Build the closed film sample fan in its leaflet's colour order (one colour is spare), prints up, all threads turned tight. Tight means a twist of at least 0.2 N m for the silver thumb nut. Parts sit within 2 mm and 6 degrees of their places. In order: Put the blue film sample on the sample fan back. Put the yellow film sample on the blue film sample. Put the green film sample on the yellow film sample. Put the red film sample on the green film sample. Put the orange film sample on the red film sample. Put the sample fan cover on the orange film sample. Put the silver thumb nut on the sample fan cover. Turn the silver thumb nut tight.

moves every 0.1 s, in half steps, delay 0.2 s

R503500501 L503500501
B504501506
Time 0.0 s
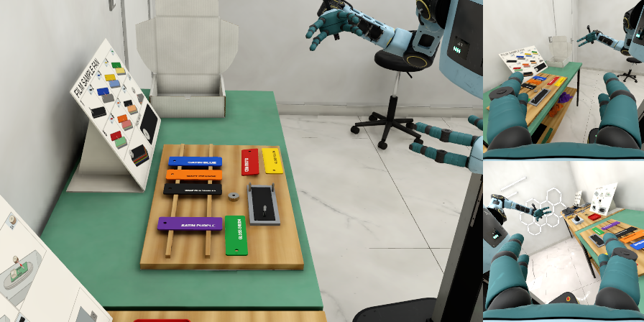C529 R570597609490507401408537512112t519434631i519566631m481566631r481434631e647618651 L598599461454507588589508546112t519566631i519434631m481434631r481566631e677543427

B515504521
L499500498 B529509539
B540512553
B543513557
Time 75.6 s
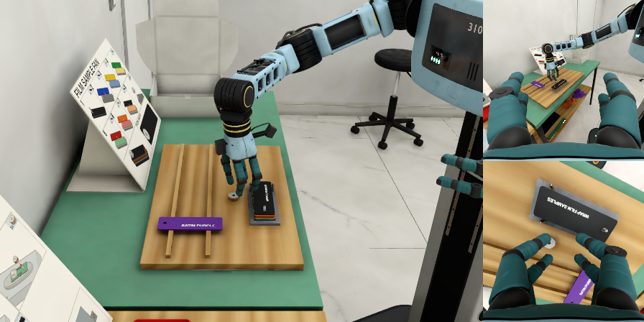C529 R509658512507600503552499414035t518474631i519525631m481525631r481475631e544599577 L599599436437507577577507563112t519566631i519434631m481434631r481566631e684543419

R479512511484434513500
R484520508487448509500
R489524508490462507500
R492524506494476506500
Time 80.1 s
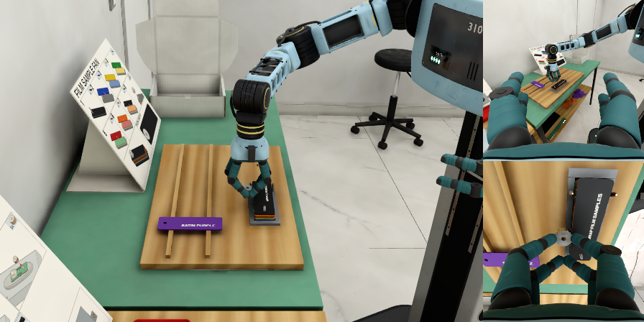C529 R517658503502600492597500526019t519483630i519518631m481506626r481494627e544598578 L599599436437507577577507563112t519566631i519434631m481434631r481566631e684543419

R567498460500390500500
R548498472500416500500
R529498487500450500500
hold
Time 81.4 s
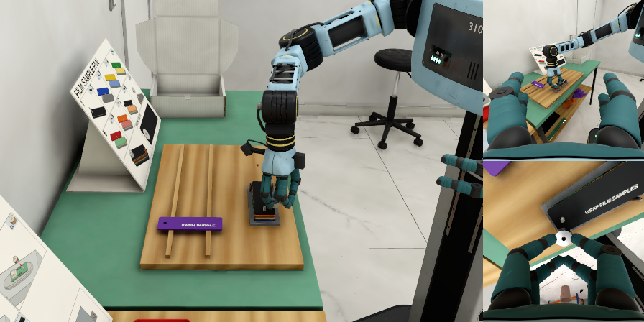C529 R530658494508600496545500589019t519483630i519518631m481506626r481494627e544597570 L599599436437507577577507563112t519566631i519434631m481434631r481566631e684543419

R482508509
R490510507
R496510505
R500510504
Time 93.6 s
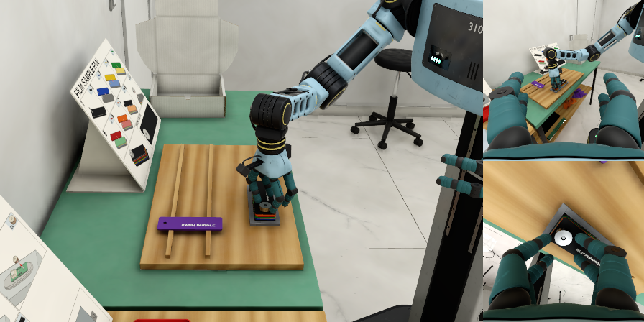C529 R526662501506600506428500570033t519475631i519525631m481524631r481476631e559617565 L599599436437507577577507563112t519566631i519434631m481434631r481566631e684543419

R477500503500334500500
R477498499500334500500
R480498492500334500500e472466511
R483498489502336499500e473466510
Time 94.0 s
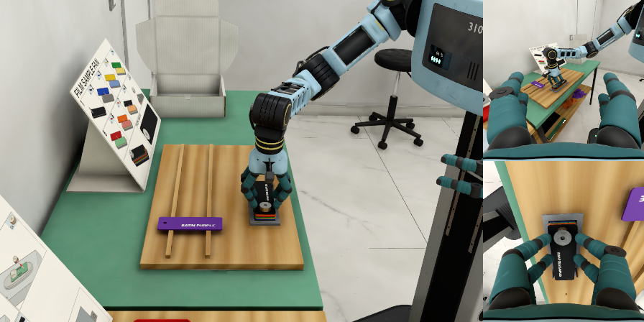C529 R522662502497600508403499477033t519475631i519525631m481524631r481476631e553612568 L599599436437507577577507563112t519566631i519434631m481434631r481566631e684543419

R487498484500336500500e473466505
R490500481500336500500
R495500478499334498500
R500500479500334500500
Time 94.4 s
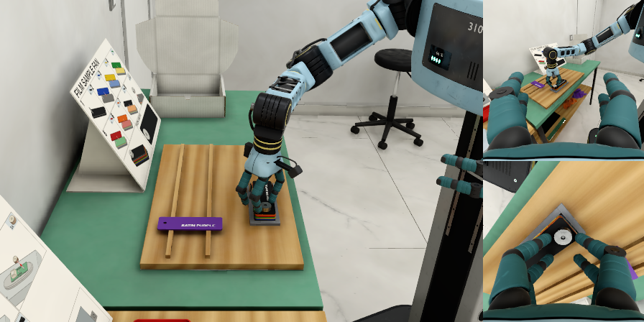C529 R519662500492600504456500410033t519475631i519525631m481524631r481476631e549606570 L599599436437507577577507563112t519566631i519434631m481434631r481566631e684543419

R506498481500334500500
R512498480500334500500
R516498483500334500500
R520498487500334500500
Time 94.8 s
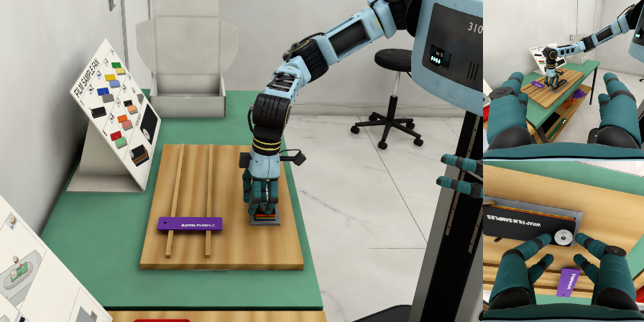C529 R519662496492600496541500409033t519475631i519525631m481524631r481476631e547603571 L599599436437507577577507563112t519566631i519434631m481434631r481566631e684543419

R521498493498334501500
R524498498498334501500
R524498503498334501500
R524498507500336500500
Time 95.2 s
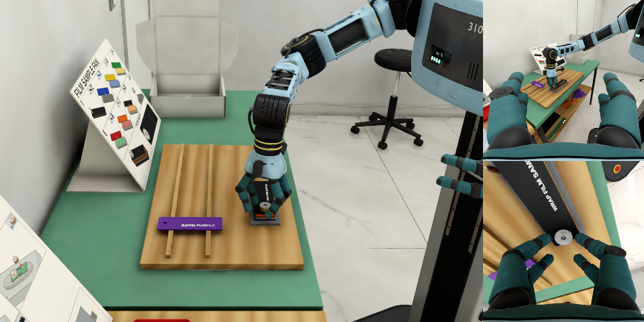C529 R522662493498600492597500475033t519475631i519525631m481524631r481476631e546601571 L599599436437507577577507563112t519566631i519434631m481434631r481566631e684543419

R522500511500350500500t500510500i500495500m500490500r500505500e491480496
R517498511500376500500
R512498510500414500500t500505500i500494500m500496500r500505500
R506498508499450498500t500499500i500494500m500496500r500505500
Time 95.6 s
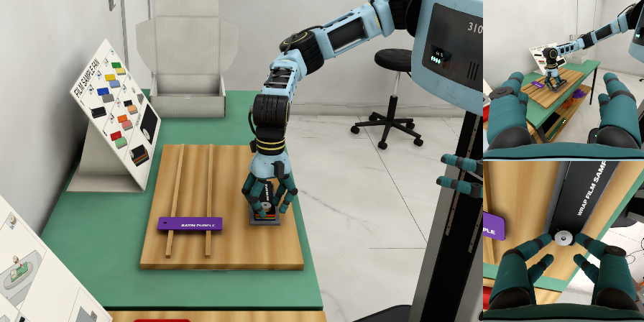C529 R525662494504600493583500556027t519480631i519523631m481520631r481478631e545598571 L599599436437507577577507563112t519566631i519434631m481434631r481566631e684543419

R503500505499488498500t500499500i500499500r500505500
R498500501500524500500t500507498i500492497m500493498r500507498
R494500497500564500500t500517493i500479491m500480491r500519491
R487500493500606500500t500525488i500467482m500470482r500529483
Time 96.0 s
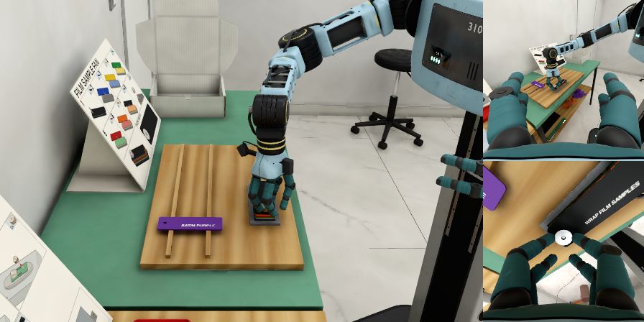C529 R526661495507600494564500577024t519480631i519520632m481516631r481483631e544597571 L599599436437507577577507563112t519566631i519434631m481434631r481566631e684543419

R483500493500636500500i500467482
R480502497500654500500t500518492i500470484m500483490r500517490
R478504501500662500500i500476487
R478504505500666500500t500514495i500477489m500485492r500516492
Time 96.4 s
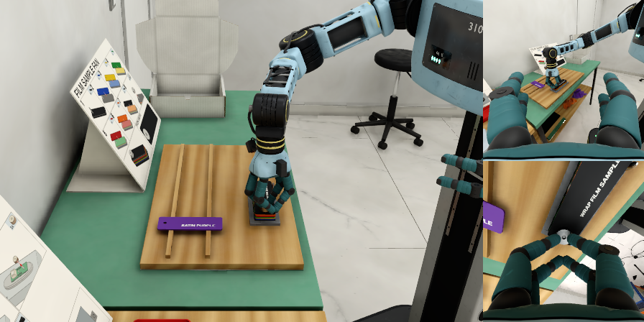C529 R524661494503600492595500532008t518489628i519513629m481504626r481494627e545599571 L599599436437507577577508563112t519566631i519434631m481434631r481566631e684543419

R478504510498668501500t500513495i500479490m500486493r500514493e508514498
R481504515498668501500i500480490m500487493r500513493
R483504518498668501500t501510496i500482492m500489495r500511495
R487504523498668501500t501508497i500485494m500492496r500508496
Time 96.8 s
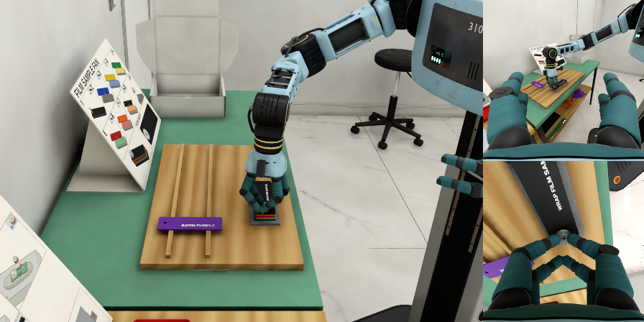C529 R521661494497600493591500457007t518489629i519513629m481504627r481494627e546601571 L599599436437507577577508563112t519566631i519434631m481434631r481566631e684543419

R493506524500668500500t501507498i500488495m500494497r500506497
R498506526500666500500t500506498i500490496m500496498r500504498
R503506528500666500500t500505499i500491497m500497499r500503499
R507506526501668502500t500504499i500493497m500498499r500502499
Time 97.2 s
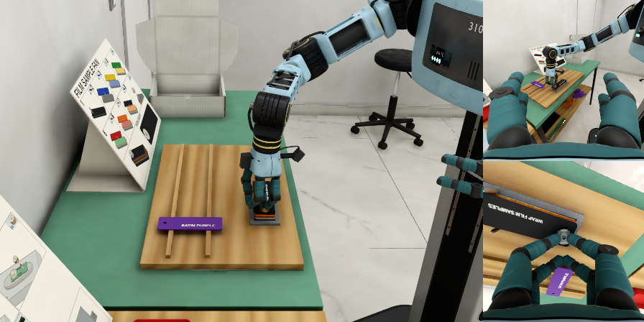C529 R519661497492600499513500401008t518489629i519512629m481505627r481493627e548605570 L599599436437507577577507563112t519566631i519434631m481434631r481566631e684543419

R513506525501668502500t501503499m500499499r500501499e518524491
R518506520501668502500t501502499i500495498m500500499r500501500
R520506516501668502500m500501500r500499500
R524506512500668500500m500499500r500501500
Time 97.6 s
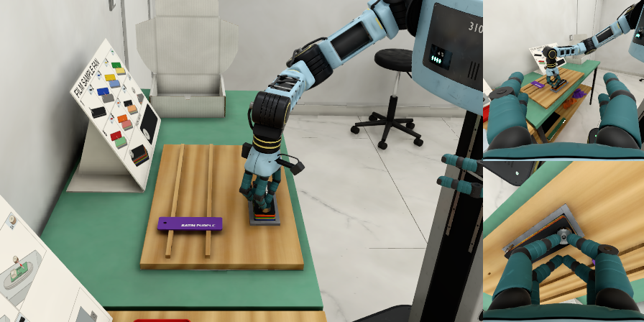C529 R520661501494600506431500427007t518489629i519512629m481506627r481492628e551609569 L600599436437507577577508563112t519566631i519434631m481434631r481566631e684543419

R526506506500668500500t500504499i500493498m500497499r500503499
R526506502502666499500t500506499i500491497m500494498r500506498
R525506496502666499500t500506498i500491496e532528479
R523506492502666499500m500496498r500504498e532526479
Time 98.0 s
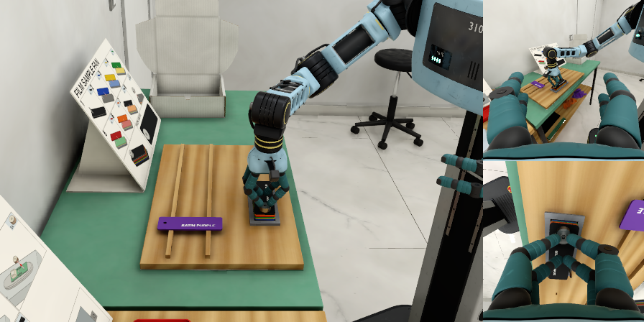C529 R523661502501600507400500508007t518488629i519512629m481506627r481492628e556614567 L599599436437507577577507563112t519566631i519434631m481434631r481566631e684543419

R518506488502668499500t500504499i500494498m500498499r500502499e532526476
R514506484502666499500t500502500i500495499m500501500r500500499
R509506484502652499500t500501500i500497499m500502500r500499500
R506506486502626499500t501495501i500503501m500508502r500493502
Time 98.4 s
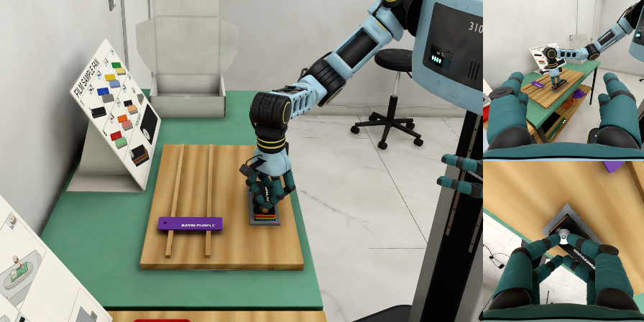C529 R527661500507600504443501582007t518489629i519512629m481505627r481492628e560618564 L599599436437507577577507563112t519566631i519434631m481434631r481566631e684543419

R504506491502588499500t501489501i500510501m500515503r500486503
R503506496501552497500t501487502i500513502m500517503r500485503
Rt500486502i500515502
Rt500491501i500512502
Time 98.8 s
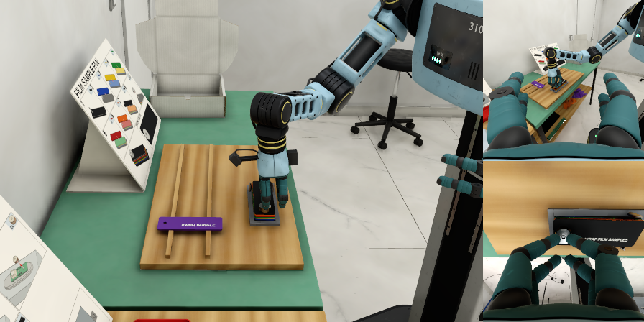C529 R527661498508600499504500600013t519485629i519514629m481515630r481484630e565620561 L599599436437507577577508563112t519566631i519434631m481434631r481566631e684543419

R502498504500502500500t500498501i500504501
Rt500501500i500500501
R502498504i500498500
R502500504500488500500
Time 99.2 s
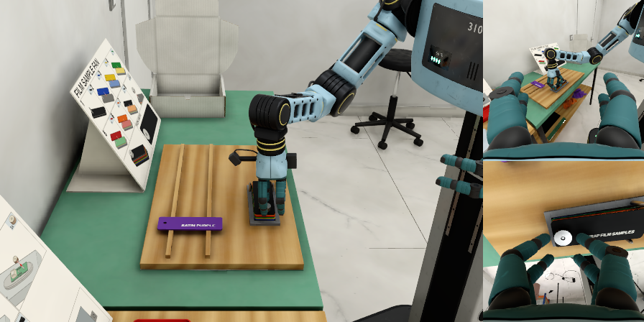C529 R527662497509600499511500599037t519474631i519527631m481524631r481476631e565621561 L599599436437507577577507563112t519566631i519434631m481434631r481566631e684543419

R501500506500468500500
R499500512500434500500
R499498519500394500500
R494498523500364500500e463476524
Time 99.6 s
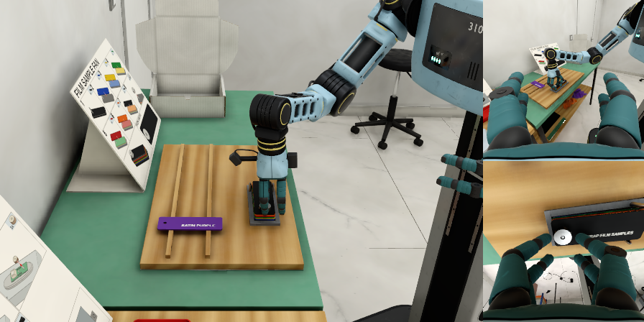C529 R527662498509600500505500600034t519475631i519525631m481524631r481476631e565620561 L599599436437507577577507563112t519566631i519434631m481434631r481566631e684543419

R490498524500346500500
R484500522500338500500
R481500519499336498500
R478498514499336498500
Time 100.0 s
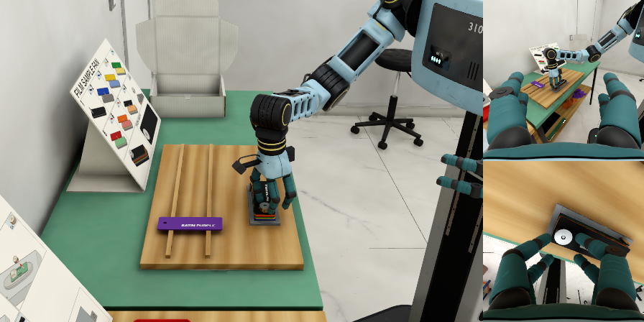C529 R526662501506600506437499577034t519475631i519525631m481524631r481476631e559616565 L599599436437507577577507563112t519566631i519434631m481434631r481566631e684543419

R477498508499334498500
R477498503500334500500
R477500499500334500500e471466513
R480498492500334500500e473466512
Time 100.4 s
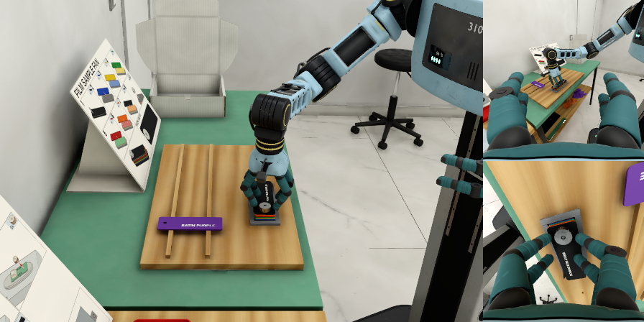C529 R523662502501600509401500511034t519475631i519525631m481524631r481476631e555613567 L599599436437507577577507563112t519566631i519434631m481434631r481566631e684543419

R480498488500334500500e473466510
R486498482500334500500
R490500481500334500500
R496498480500334500500
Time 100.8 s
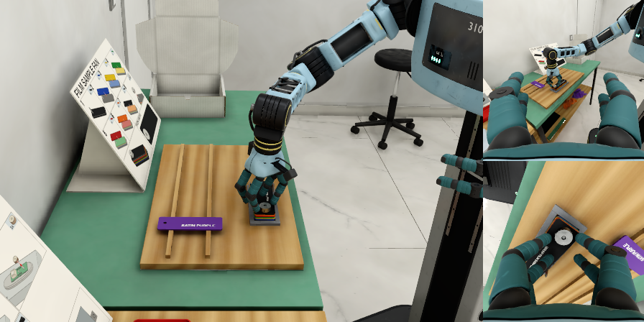C529 R520662501493600506429500430034t519475631i519525631m481524631r481476631e551608569 L599599436437507577577507563112t519566631i519434631m481434631r481566631e684543419

R500498479500334500500
R508498480500334500500
R510500481500334500500
R517500484500334500500
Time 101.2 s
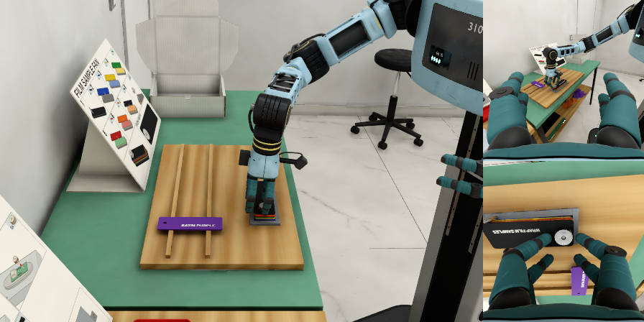C529 R518662497491600498521500402034t519475631i519525631m481525631r481476631e548604571 L599599436437507577577507563112t519566631i519434631m481434631r481566631e684543419

R518500488500336500500
R523498492500334500500
R523498497500334500500e488476499
R524498503500334500500
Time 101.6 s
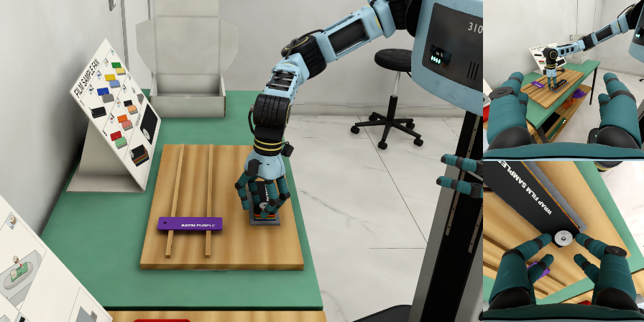C529 R521662494496600492589500454034t519475631i519525631m481525631r481476631e546601571 L599599436437507577577507563112t519566631i519434631m481434631r481566631e684543419

R524498507500336500500
R522498511500350500500t500510500i500490500m500490500r500505500
R517498511500376500500
R510498510500412500500t500505500i500495500m500495500
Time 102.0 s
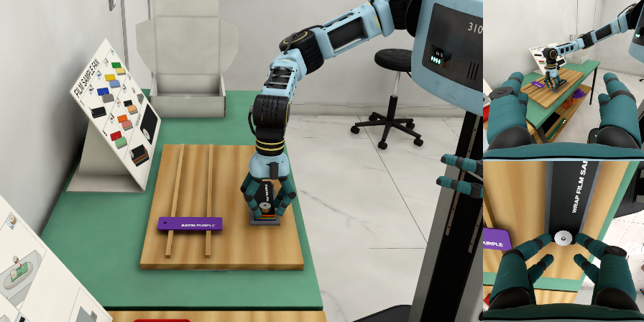C529 R525662494503600492592500539033t519476631i519525631m481524631r481476631e545598571 L599599436437507577577507563112t519566631i519434631m481434631r481566631e684543419

R506498508t500498500m500496500r500505500
R503500505499488498500r500504500
R498500501499524498500r500504500
R494500497500564500500t500511497i500485495m500488496r500511496
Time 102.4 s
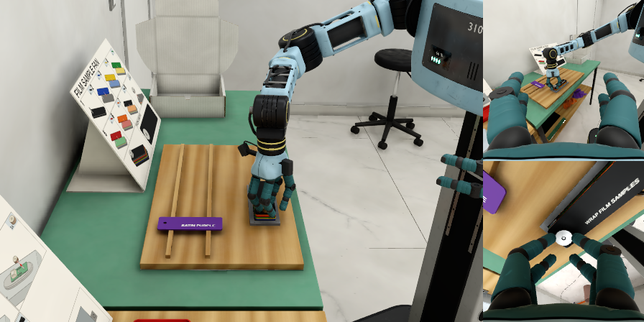C529 R526662495506600494564500577023t519481631i519520632m481516631r481482631e544597571 L599599436437507577577507563112t519566631i519434631m481434631r481566631e684543419

R487500493500606500500t500520492i500472487m500476488r500523489
R483498493500636500500t500525488i500464479m500469480r500530481
R479500495500654500500t500522489i500467481m500479486r500521487
R478502501498662501500t500517493i500471485m500484491r500516491e506512499
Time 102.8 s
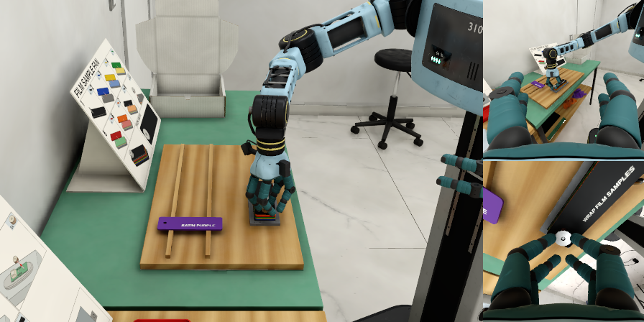C529 R525662494504600493587500550017t519483630i519517631m481505627r481493627e545599571 L599599436437507577577507563112t519566631i519434631m481434631r481566631e684543419

R476504506498666501500i500477488m500485492r500515492
R478504510498666501500t500513495i500479490m500487493r500513493
R479504516498666501500t500511496i500481491m500488494r500511494
R484504520498666501500t500510496i500483492m500490495r500509495
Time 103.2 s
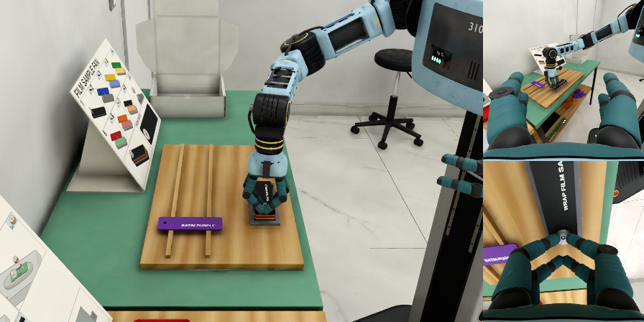C529 R521661494497600492595500467007t519488629i519512629m481504627r481494627e546601571 L599599436437507577577507563112t519566631i519434631m481434631r481566631e684543419

R487506523500666500500t500508497i500485493m500492496r500508497
R492506527500666500500t500507498i500487495m500494497r500506498
R497506529500666500500t500506498i500488495m500495498r500505498
R503504528501668502500t500505498i500489496m500496498r500504498e516522496
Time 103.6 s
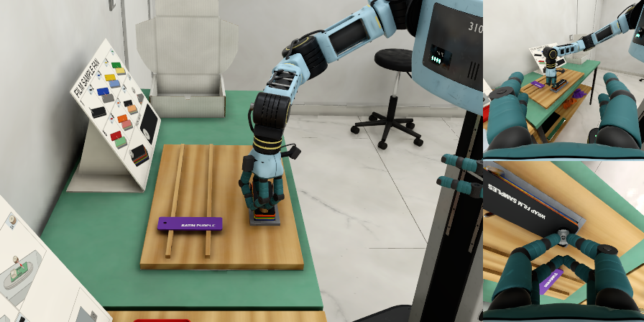C529 R519661496492600497535500406007t519488629i519512629m481505627r481493627e548604570 L599599436437507577577507563112t519566631i519434631m481434631r481566631e684543419

R508506528501668502500t500504499i500491497m500498499r500503499e515522494
R513506525501668502500t500503499i500492497m500499499r500501499e518524491
R518506522501666502500i500493498r500501500e520526491
R521506518500666500500t500502500i500494498m500499500r500499500
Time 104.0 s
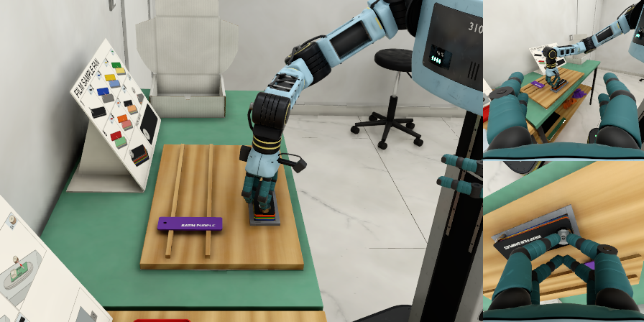C529 R519661500493600504449500414007t519488629i519512629m481505628r481493628e550607570 L599599436437507577577507563112t519566631i519434631m481434631r481566631e684543419

R524506515500666500500m500500501
R525506509500666500500
R526506502502666499500i500495498
R526506498502666499500t500501500i500496499m500501500r500499501
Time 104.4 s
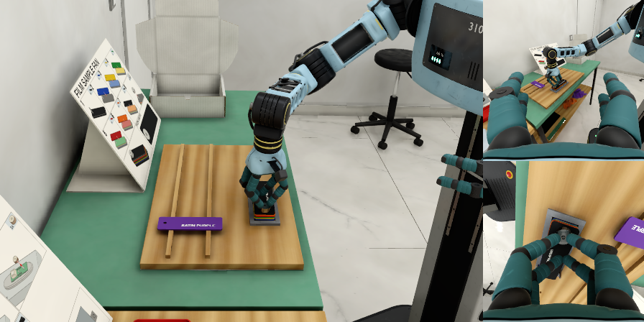C529 R522661502499600508401500486007t519488629i519512630m481506628r481491628e554612568 L599599436437507577577507563112t519566631i519434631m481434631r481566631e684543419

R523506492502666499500i500497499m500502500
R520506487502666499500t499500500i500498499r500498501e535526477
R517506484502666499500t500499501m500503501r500498501e534524475
R512506484502650499500t500498501i500499500m500503501r500497501
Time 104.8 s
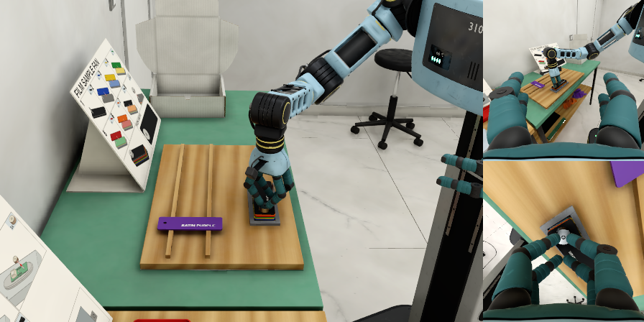C529 R526661501505600505426500568007t519488629i519512630m481507628r481490629e559617565 L599599436437507577577507563112t519566631i519434631m481434631r481566631e684543419

R509506486501624497500t500494501i500505501m500508502r500493501
R506506490501588497500t500489502i500511502m500513502r500488502
R504506495t500488502i500513502m500514502r500488502
Rt500487502i500514502
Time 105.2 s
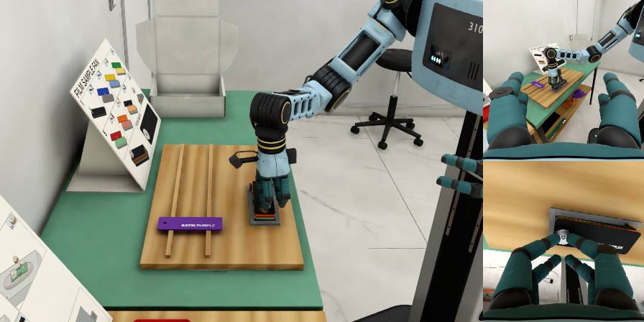C529 R527661498508600500495500600008t519487629i519512629m481512630r481486630e563620562 L599599436437507577577507563112t519566631i519434631m481434631r481566631e684543419

R501504502500508500500t500491501i500511501
Rt500497500i500504500r500498500
R502498504t500501500i500499500
Ri500498500
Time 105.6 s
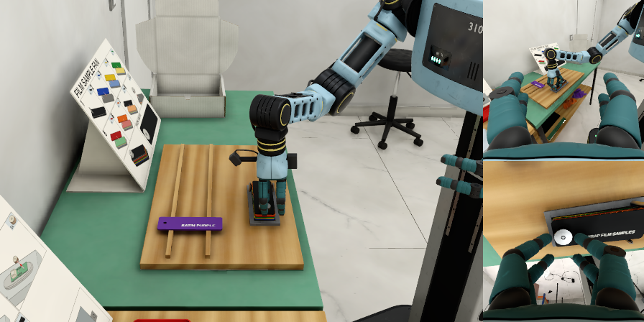C529 R527662497509600499510500599036t519474631i519526631m481524631r481476631e565620561 L599599436437507577577507563112t519566631i519434631m481434631r481566631e684543419

R502498504500488500500
R501498506500468500500
R499498512500434500500
R497498520500394500500
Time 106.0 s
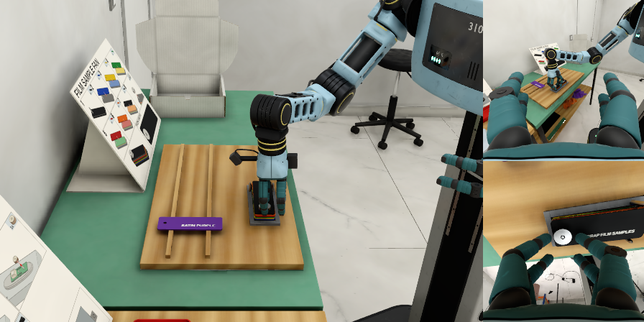C529 R528662497509600499508500600033t519475631i519525631m481524631r481476631e564620561 L599599436437507577577507563112t519566631i519434631m481434631r481566631e684543419

R493498524500364500500
R488500524500346500500e461472525
R484500522500338500500e459468524
R483500518500336500500
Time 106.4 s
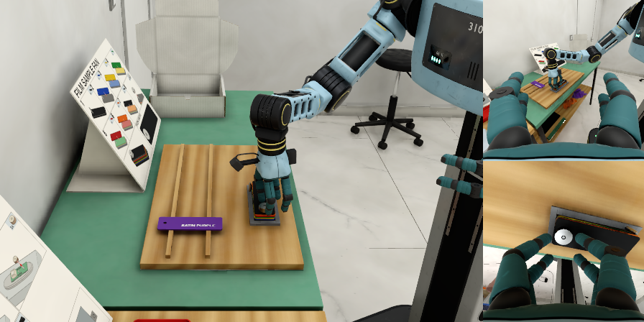C529 R527662499508600503464500593033t519475631i519525631m481524631r481476631e562619563 L599599436437507577577507563112t519566631i519434631m481434631r481566631e684543419

R478500514500334500500
R477498508499334498500
R477498503501334497500
R478498498502334499500
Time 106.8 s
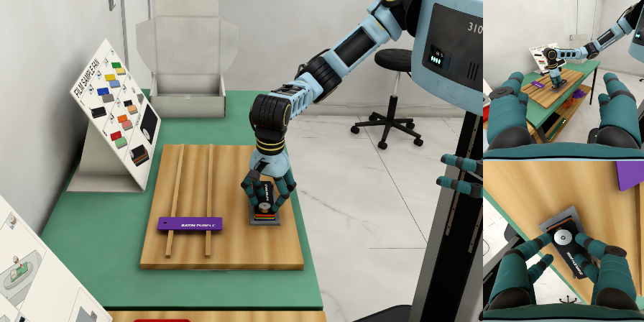C529 R524662502501600508402499522033t519475631i519525631m481524631r481475631e554613568 L599599436437507577577507563112t519566631i519434631m481434631r481566631e684543419

R478500493500334500500
R482498487500334500500
R484498483500334500500e477468508
R491498482500334500500
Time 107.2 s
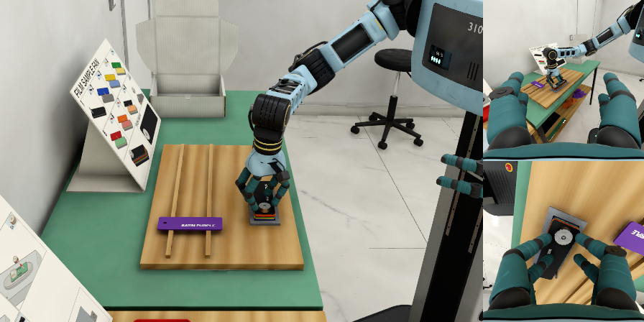C529 R520662502495600507415500447033t519475631i519525631m481524631r481475631e552610569 L599599436437507577577507563112t519566631i519434631m481434631r481566631e684543419

R496498480500334500500
R500500479500334500500
R507500478500334500500
R512498480500334500500
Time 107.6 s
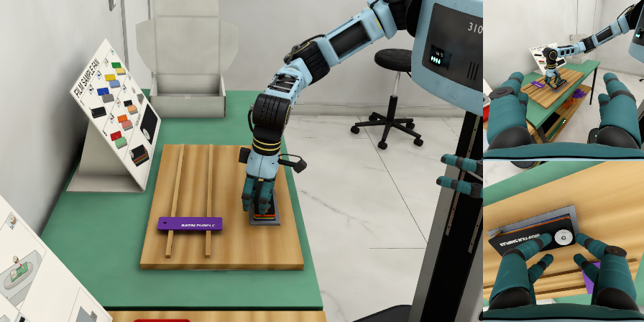C529 R518662498491600500498500400033t519475631i519525631m481524631r481475631e548604571 L599599436437507577577507563112t519566631i519434631m481434631r481566631e684543419

R517498484500334500500
R518498488500334500500
R521498493500336500500
R524500498500334500500e490478498
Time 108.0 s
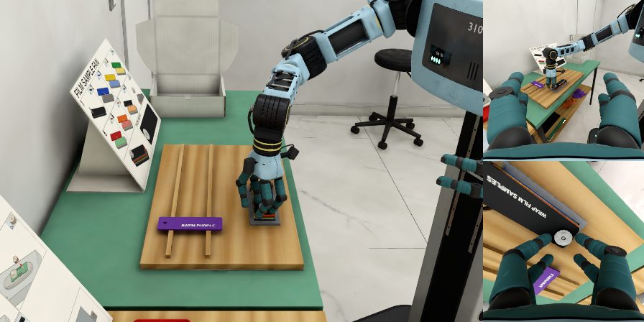C529 R520662495493600494569500428033t519475631i519525631m481524631r481475631e547602571 L599599436437507577577507563112t519566631i519434631m481434631r481566631e684543419

R526498502500334500500
R526500506500334500500
R522498511500350500500t500512500i500488500m500487500r500512500
R516498512499378498500
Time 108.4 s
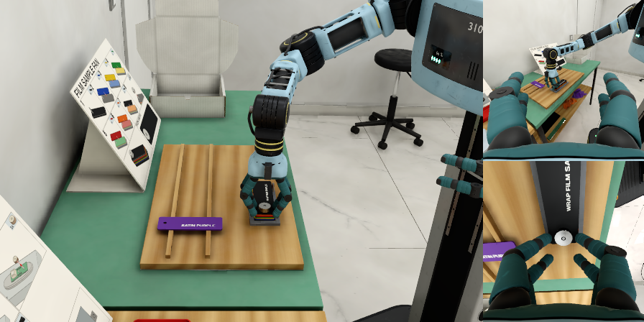C529 R524662494501600492598500519033t519475631i519525631m481524631r481475631e545599571 L599599436437507577577507563112t519566631i519434631m481434631r481566631e684542419

R510498510499414498500t500511500i500488500r500512500
R506498508500450500500t500504497i500492496m500494496r500506496
R502500504500492500500t500512493i500478489m500484490r500517490
R497500499500536500500t500519489i500469481m500476484r500524484
